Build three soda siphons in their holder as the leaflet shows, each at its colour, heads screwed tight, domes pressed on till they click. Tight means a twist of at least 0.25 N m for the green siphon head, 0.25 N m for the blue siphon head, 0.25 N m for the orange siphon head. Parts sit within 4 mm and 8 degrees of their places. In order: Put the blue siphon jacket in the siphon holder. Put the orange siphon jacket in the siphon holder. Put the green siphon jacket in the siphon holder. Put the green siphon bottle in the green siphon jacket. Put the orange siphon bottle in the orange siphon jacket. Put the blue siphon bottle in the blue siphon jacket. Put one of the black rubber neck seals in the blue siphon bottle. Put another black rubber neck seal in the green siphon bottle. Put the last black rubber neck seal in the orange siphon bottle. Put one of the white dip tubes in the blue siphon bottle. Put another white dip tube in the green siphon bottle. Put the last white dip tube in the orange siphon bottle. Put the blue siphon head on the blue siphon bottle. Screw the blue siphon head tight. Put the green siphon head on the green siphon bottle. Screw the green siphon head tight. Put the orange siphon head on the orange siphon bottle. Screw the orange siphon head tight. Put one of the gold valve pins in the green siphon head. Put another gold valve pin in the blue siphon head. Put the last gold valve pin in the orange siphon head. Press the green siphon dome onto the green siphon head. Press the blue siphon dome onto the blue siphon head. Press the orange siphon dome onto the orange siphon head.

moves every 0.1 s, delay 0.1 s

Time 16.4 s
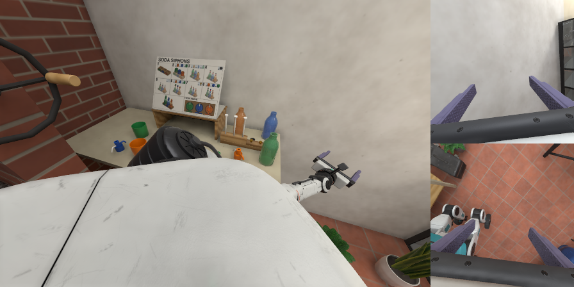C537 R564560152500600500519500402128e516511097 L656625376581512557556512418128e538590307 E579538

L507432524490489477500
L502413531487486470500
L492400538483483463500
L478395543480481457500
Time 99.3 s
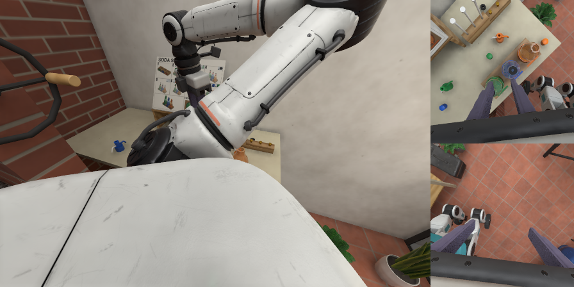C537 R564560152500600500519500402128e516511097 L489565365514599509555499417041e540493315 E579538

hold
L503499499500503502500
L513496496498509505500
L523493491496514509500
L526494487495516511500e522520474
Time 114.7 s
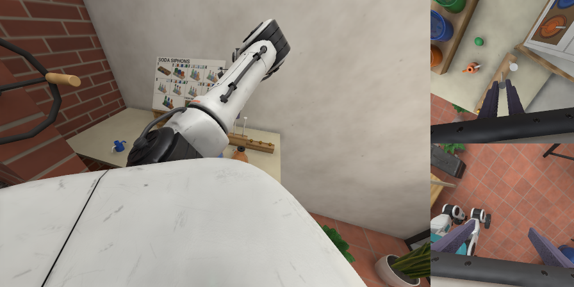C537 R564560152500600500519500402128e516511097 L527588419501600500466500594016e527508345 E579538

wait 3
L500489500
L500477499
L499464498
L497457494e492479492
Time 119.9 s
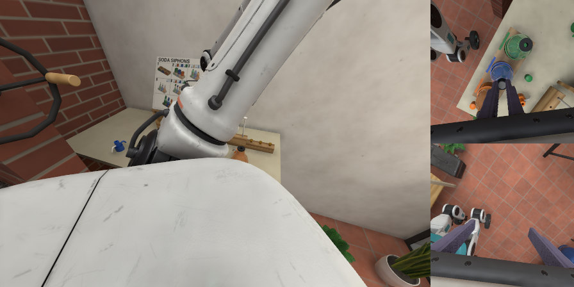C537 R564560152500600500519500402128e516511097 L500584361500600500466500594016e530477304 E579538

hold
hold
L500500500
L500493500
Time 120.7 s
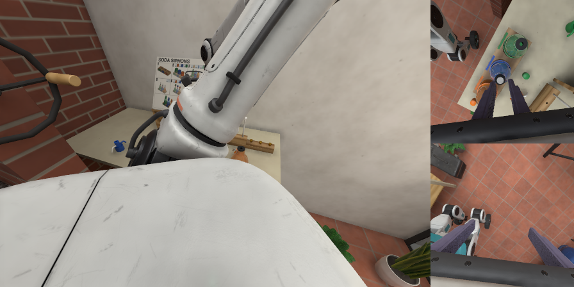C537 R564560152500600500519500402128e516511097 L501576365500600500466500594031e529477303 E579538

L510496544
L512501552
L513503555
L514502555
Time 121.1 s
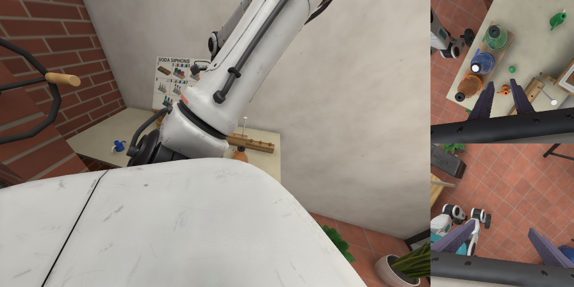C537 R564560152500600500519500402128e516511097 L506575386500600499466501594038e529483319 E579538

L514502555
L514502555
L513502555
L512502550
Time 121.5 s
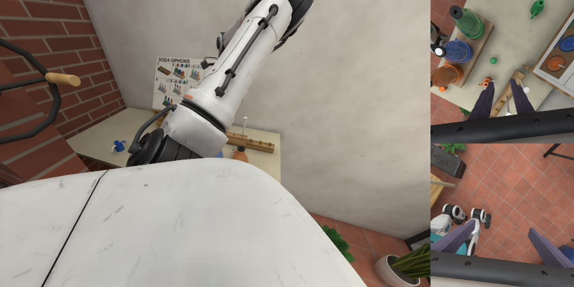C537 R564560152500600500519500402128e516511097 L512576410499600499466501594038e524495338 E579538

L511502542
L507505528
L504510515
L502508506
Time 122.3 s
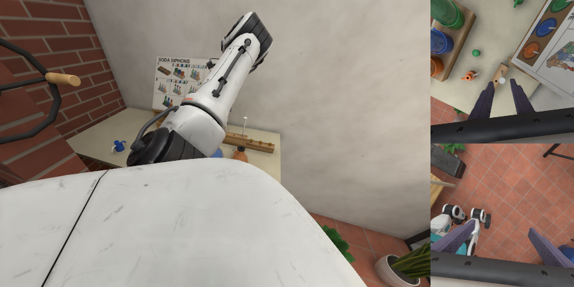C537 R564560152500600500519500402128e516511097 L515579423500600500466500594038e518505349 E579538

L500518499501501500500
L500521499
L500517500
L500509500
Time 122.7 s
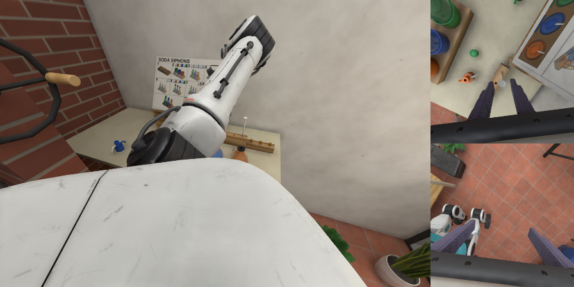C537 R564560152500600500519500402128e516511097 L515587423500600500467500594038e520507349 E579538

L500503500
hold
L500500500500500500469
hold
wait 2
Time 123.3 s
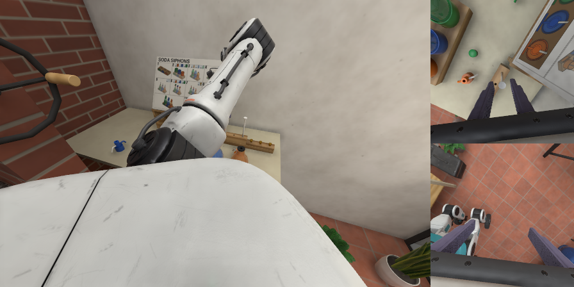C537 R564560152500600500519500402128e516511097 L515588423500600500467500594038e520507349 E579538

hold
hold
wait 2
L500489500
L500476500
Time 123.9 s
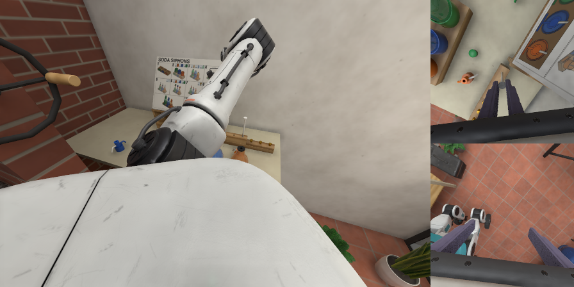C537 R564560152500600500519500402128e516511097 L515587423500600500467500594016e520506349 E579538

L499464498
L495456493
L486458481
L477465469
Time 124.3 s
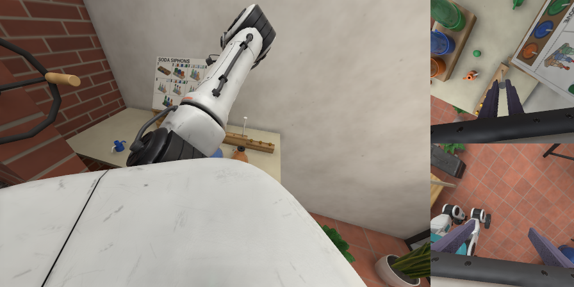C537 R564560152500600500519500402128e516511097 L514573422500600501467499594016e518501347 E579538

L472468461
L469469458
L468469457
L468469456e494472466
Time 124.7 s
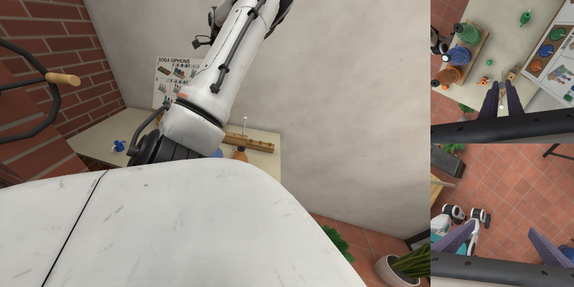C537 R564560152500600500519500402128e516511097 L501556404501600502467499594016e519482329 E579538

L468469456
L468469456
L469470457
L470471458
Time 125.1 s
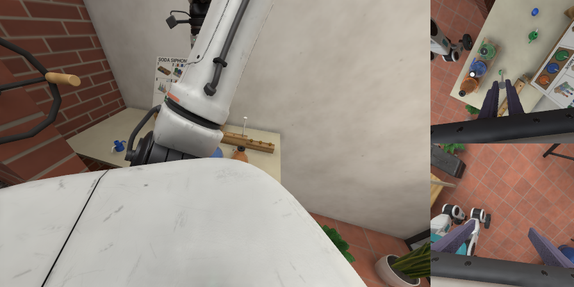C537 R564560152500600500519500402128e516511097 L488544387501600501467499594016e516474317 E579538

L473474463
L478481471
L486493482
L493503490e505501498
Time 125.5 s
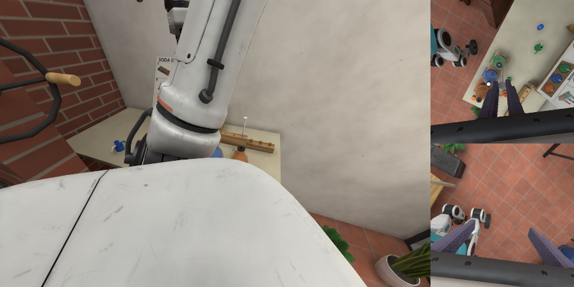C537 R564560152500600500519500402128e516511097 L476533370501600501467499594016e513468304 E579538

L497505496
hold
hold
hold
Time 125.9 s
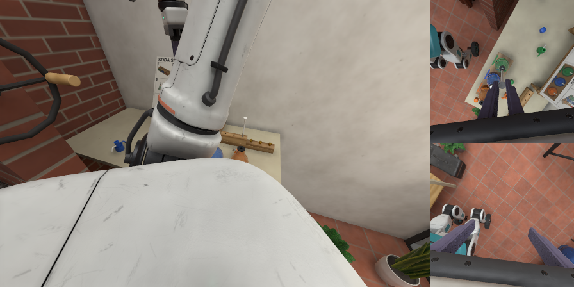C537 R564560152500600500519500402128e516511097 L475534369500600500467500594016e514468304 E579538

L500510500
L500520501
L500524501
L500523501
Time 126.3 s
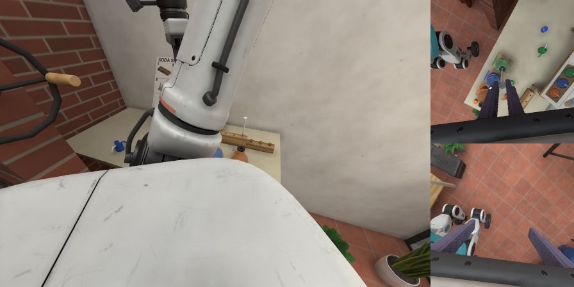C537 R564560152500600500519500402128e516511097 L475541369500600500467500594016e515469305 E579538

L500518500
L500513500
L500514500
L500519500
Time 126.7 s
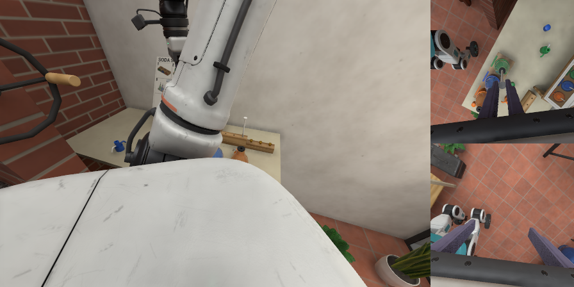C537 R564560152500600500519500402128e516511097 L475548369500600500467500594016e516470307 E579538

L500529500
L500538500
L500542500
L500542500
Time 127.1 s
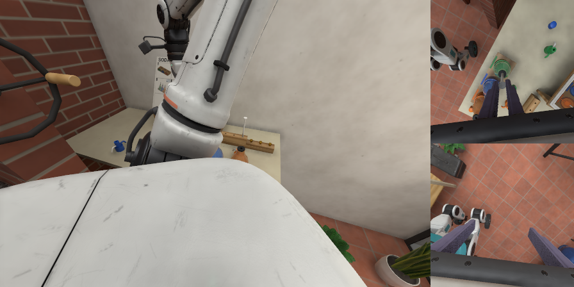C537 R564560152500600500519500402128e516511097 L475562369500600500467500594016e517471310 E579538

L500542500
L500540500
L500532500
L500522500
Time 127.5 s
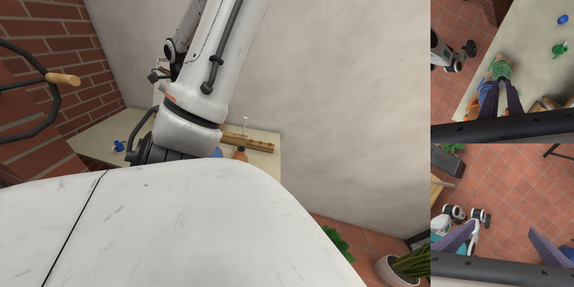C537 R564560152500600500519500402128e516511097 L475580369500600500467500594016e515474318 E579538

L500510500
hold
L500500500
hold
L500500500500500500514
hold
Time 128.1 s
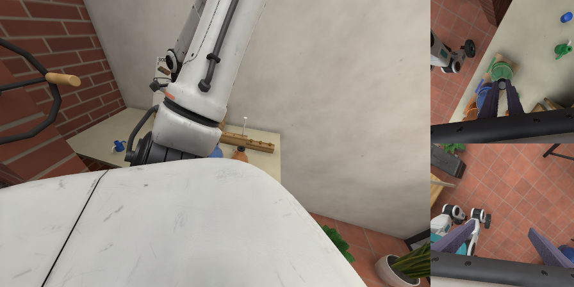C537 R564560152500600500519500402128e516511097 L475584369500600500467500594016e514474320 E579538

hold
hold
L500499500
L500491500
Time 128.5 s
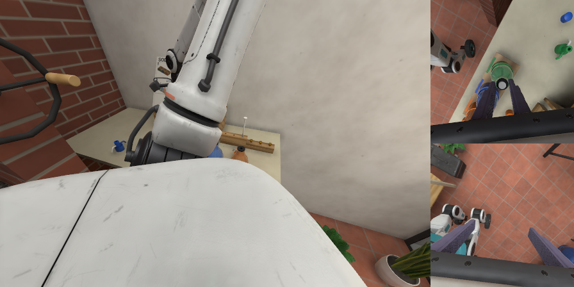C537 R564560152500600500519500402128e516511097 L475584369500600500467500594030e514474320 E579538

L502482502500499500507
L509479506500498500500
L517481513500498500500
L529490522500497500500
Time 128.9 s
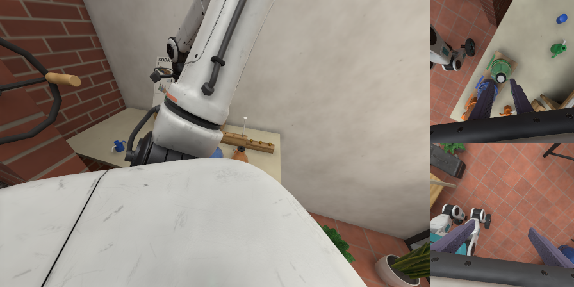C537 R564560152500600500519500402128e516511097 L478576371500600501465499594037e517474317 E579538

L539498529500495500500
L545501532500495500500
L546501533500495500500
L546502533500494499500
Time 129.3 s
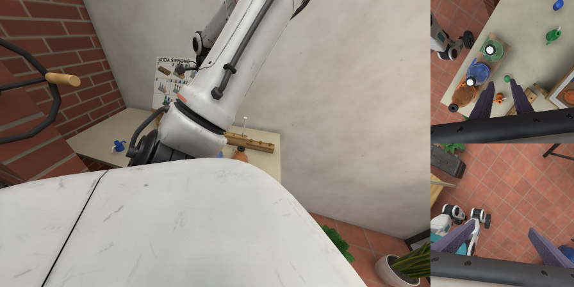C537 R564560152500600500519500402128e516511097 L497575385499600500458499591037e527482320 E579538

L547502534500494499500
L547501535500494499500
L547501534501495499500
L546502534501495499500
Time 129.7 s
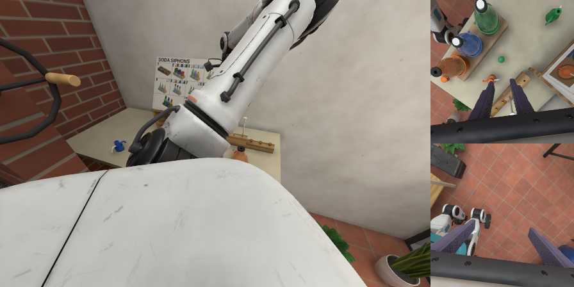C537 R564560152500600500519500402128e516511097 L516575398499600499451500587037e531490326 E579538

L545501534501495499500
L539501530501496499500
L532502524501497499500
L521506516501498499500
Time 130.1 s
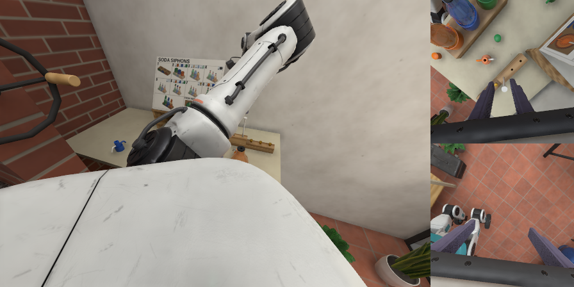C537 R564560152500600500519500402128e516511097 L534576412499600499445500584037e532501336 E579538

L511510509501499499500
L504507504
hold
hold
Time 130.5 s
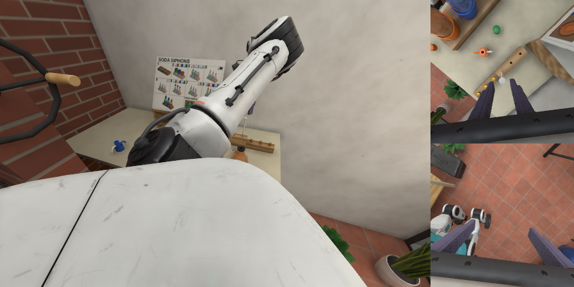C537 R564560152500600500519500402128e516511097 L539579415499600500444500583037e531507340 E579538

hold
L500509501500499499500
L500518501
L499521500
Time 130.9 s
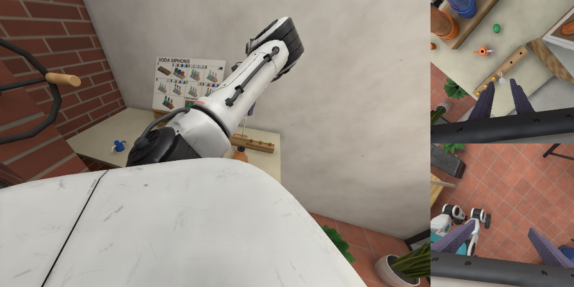C537 R564560152500600500519500402128e516511097 L539583415501600500443500582037e532508341 E579538

L499518500
L500510500
hold
hold
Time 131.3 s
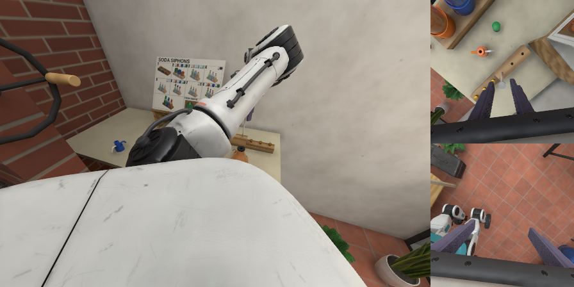C537 R564560152500600500519500402128e516511097 L539588415500600500443500582037e533510341 E579538

L500499500500500500470
hold
L500500500
hold
hold
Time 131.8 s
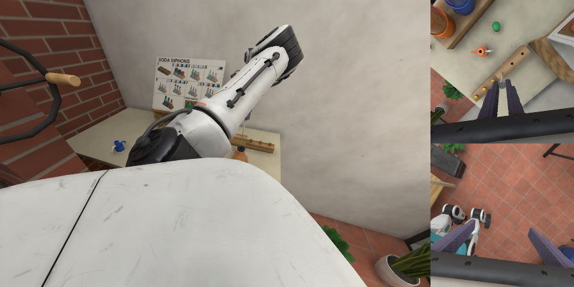C537 R564560152500600500519500402128e516511097 L539588415500600500443500582016e533510341 E579538

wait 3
L500490500
L500477500
L500464498
L498457493
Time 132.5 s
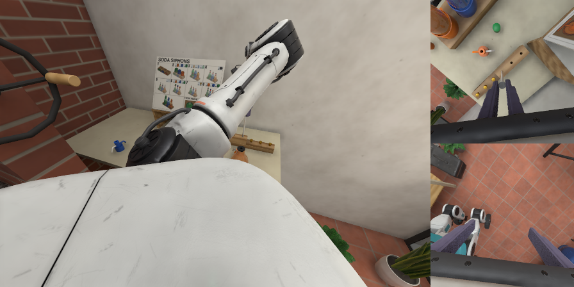C537 R564560152500600500519500402128e516511097 L539581415501600500443500582016e532508341 E579538

L495459479
L492464464
L490466455
L488468451e506468452
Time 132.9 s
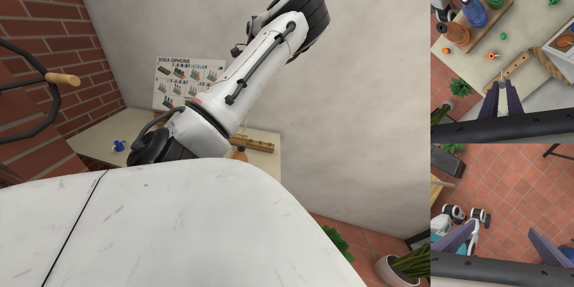C537 R564560152500600500519500402128e516511097 L535562401501600501443500582016e534493326 E579538

L488469449
L488469449
L488469449
L488469449
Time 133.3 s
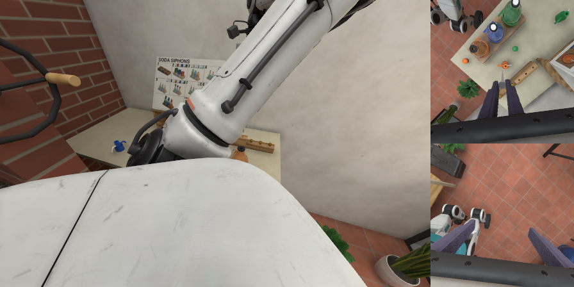C537 R564560152500600500519500402128e516511097 L530548379501600501443500582016e535482303 E579538

L488469449
L489470451
L490474458
L492481467
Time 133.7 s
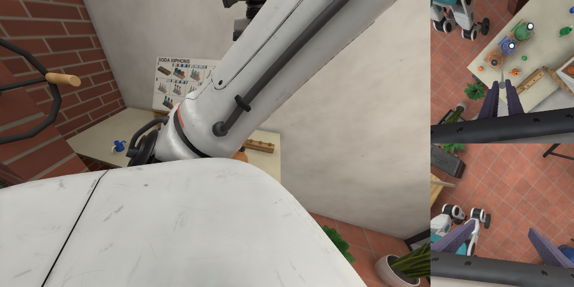C537 R564560152500600500519500402128e516511097 L526536360501600501443500582016e533478288 E579538

L495493479e495498481
L498503489
L499505496
hold
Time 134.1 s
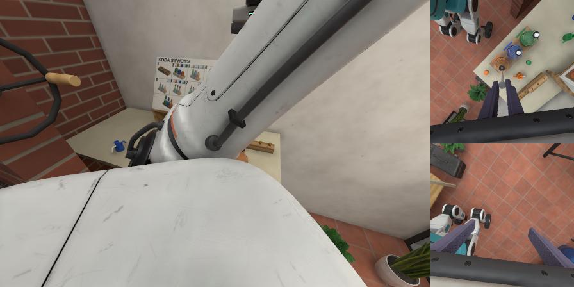C537 R564560152500600500519500402128e516511097 L524533352501600500443500582016e531477278 E579538

hold
hold
Le495496498
Le486490497
Le480487496
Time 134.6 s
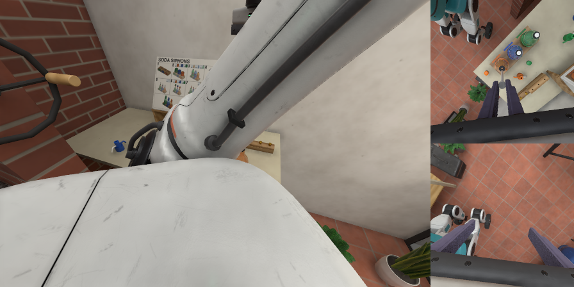C537 R564560152500600500519500402128e516511097 L524534352500600500443500582016e530476278 E579538

Le478487497
L500501500e479488498
L501510500e489494498
L501519499e500500498
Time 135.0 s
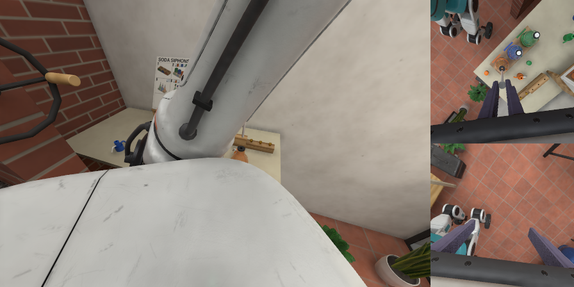C537 R564560152500600500519500402128e516511097 L524534352500600500443500582016e521471277 E579538

L501524500501500500500
L500524500
L500518500
L500513500
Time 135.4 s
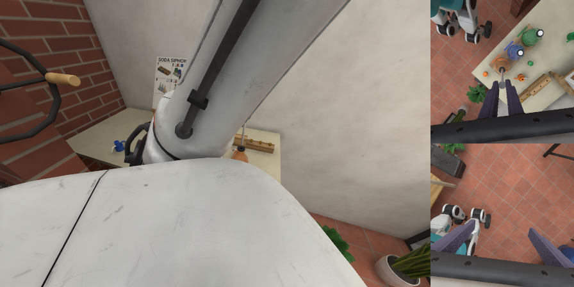C537 R564560152500600500519500402128e516511097 L524545352500600501443500582016e523472276 E579538

L500514500
L500519500
L500528500
L500538500e507503507
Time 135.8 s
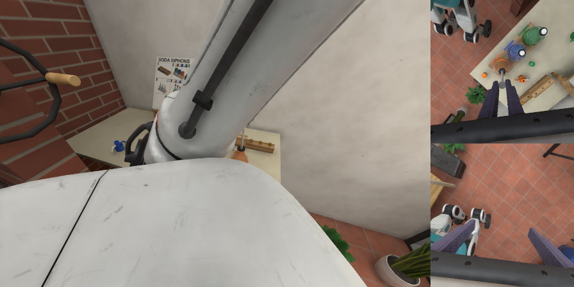C537 R564560152500600500519500402128e516511097 L524552352500600501443500582016e525473278 E579538

L500542500e503501511
L500543500e503501514
L500542500e507503516
L501540500e509505516
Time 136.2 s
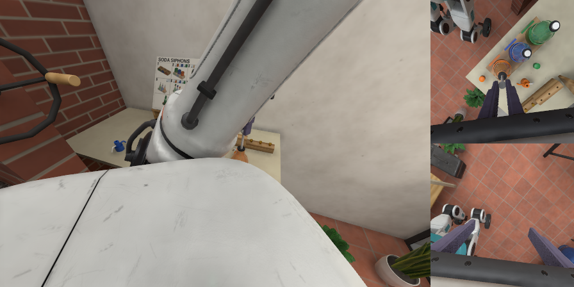C537 R564560152500600500519500402128e516511097 L524569352500600500443500582016e527474282 E579538

L500532500e507505514
L500522500e504504511
L500510500
L500502500
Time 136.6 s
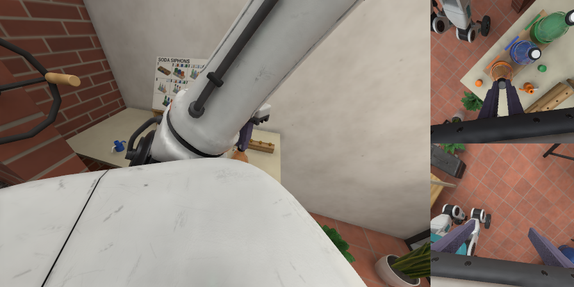C537 R564560152500600500519500402128e516511097 L524583352500600500443500582016e530476288 E579538

hold
hold
L500501500500500500514
hold
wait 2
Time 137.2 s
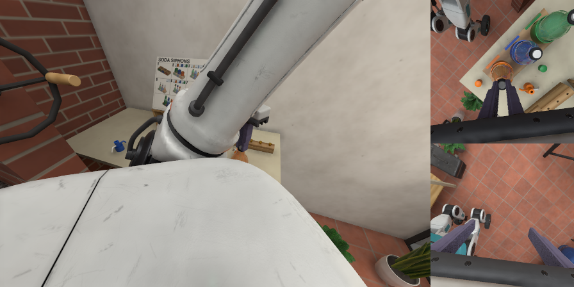C537 R564560152500600500519500402128e516511097 L524584352500600501443500582016e530476288 E579538

hold
hold
L500494500
L500485500499501501500
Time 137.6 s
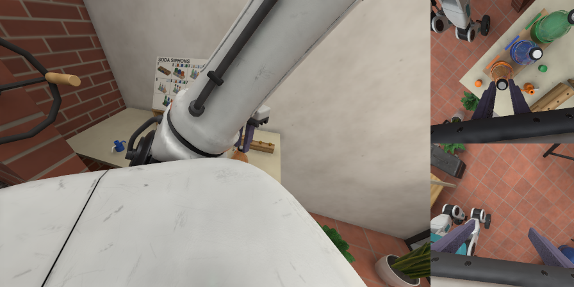C537 R564560152500600500519500402128e516511097 L524583352500600501443500582030e530475288 E579538

L496473501499501502514
L491462503498502503500
L480463506497504504500
L466475510497505505500
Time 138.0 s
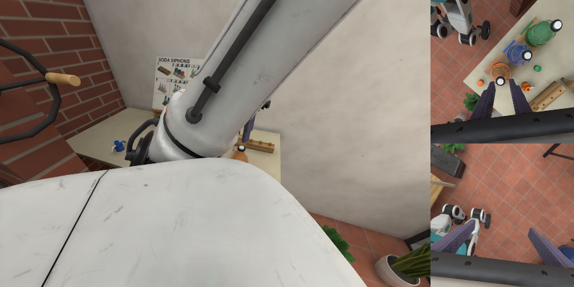C537 R564560152500600500519500402128e516511097 L521570353497600499446499584044e528474285 E579538

L455490515496505506500
L449504517496505506500
L446513518497505506500e486495537
L445516518497505506500e485498539
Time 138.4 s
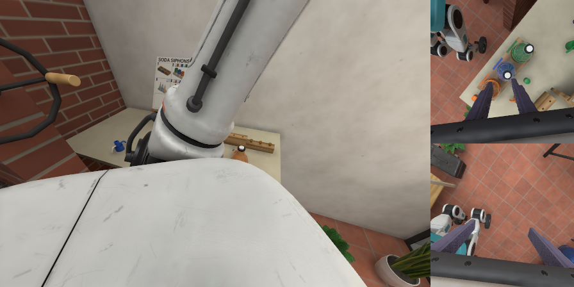C537 R564560152500600500519500402128e516511097 L501568359489599494452500588044e523471294 E579538

L445516518497505507500e487502539
L444517519498505507500
L445517519498505507500
L445516518498506508500
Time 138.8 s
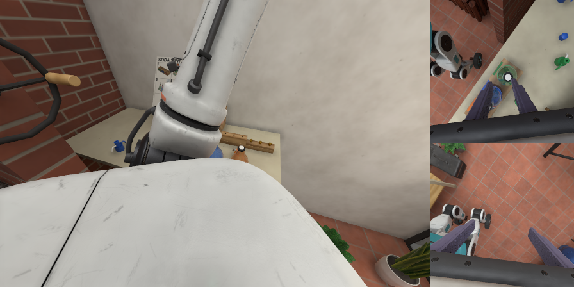C537 R564560152500600500519500402128e516511097 L476575367480597490459501591044e515471311 E579538

L445516519498506508500
L445516519498505508500
L444516519498505508500
L444516520498506508500
